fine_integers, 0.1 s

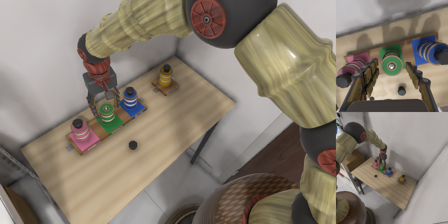R 602 319 108, 0 0 -100, 19 -98 0, 68. Base. Camera 113 351 793, 48 -30 -82, -37 -92 12
60216,31892,10831,-31272,-2942,41,6839,0,0,0

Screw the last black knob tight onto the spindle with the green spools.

57749,31151,10928,-31105,-4440,62,6841,16,5,0
